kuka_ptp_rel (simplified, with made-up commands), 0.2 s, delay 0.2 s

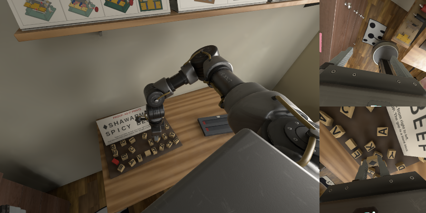R joints 83 35 -117 106 -61 -13 -82, 450 -253 83, -1 1 -100, 88 -48 -2, 29. L joints -59 141 26 128 -42 -5 163, 399 345 203, 0 0 -100, 0 -100 0, 110. Torso joints 849. Base. Head -35 47. Camera 116 -45 745, 56 -39 -73, -57 -82 0

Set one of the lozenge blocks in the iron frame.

R: PTP_REL {A1 -1.14, A2 9.50, A3 1.02, A4 0.31, A5 1.16, A6 0.51, A7 8.48}
R: GRIP(20.8)
L: PTP_REL {A1 -0.03, A2 0.22, A3 0.10, A4 0.09, A5 -0.04, A6 -0.04, A7 0.29}
